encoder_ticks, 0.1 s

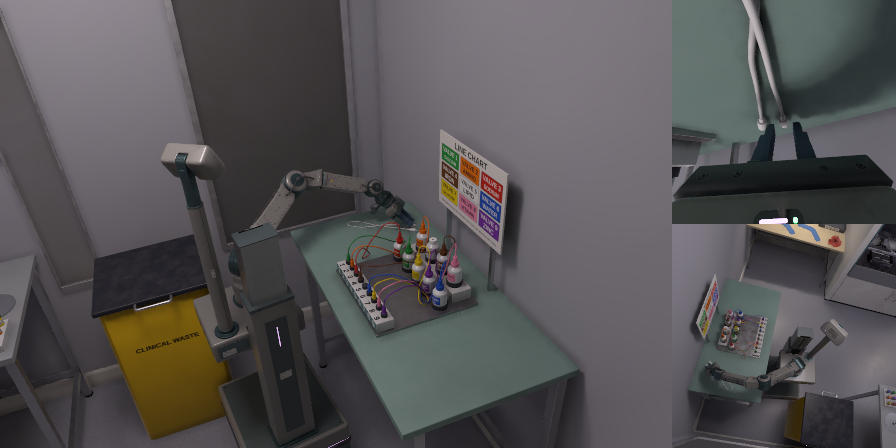R joints 51 63 -53 69 15 33 -131, 106 -747 29, -45 -55 -71, 78 -63 0, 25. Torso joints 427. Base. Camera -1606 340 1295, 78 -33 -53, -44 -89 -9
2629,2769,1449,2836,2216,2419,555,25,427,0,0,2048

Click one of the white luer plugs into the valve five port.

2635,2777,1457,2837,2217,2405,554,25,427,0,0,2048
